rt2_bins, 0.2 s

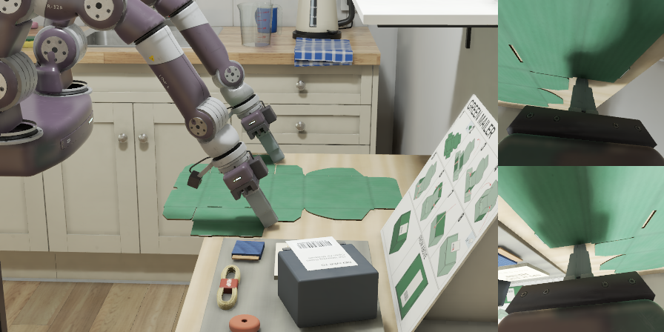R 556 -205 817, 51 0 -86, 0 100 0, 0. L 556 204 817, 51 -1 -86, 1 100 0, 0. Base. Camera 624 -1667 1380, -7 95 -30, 100 7 -1

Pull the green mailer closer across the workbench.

0 131 129 136 128 124 128 254 131 128 137 128 125 128 255 128 128 128
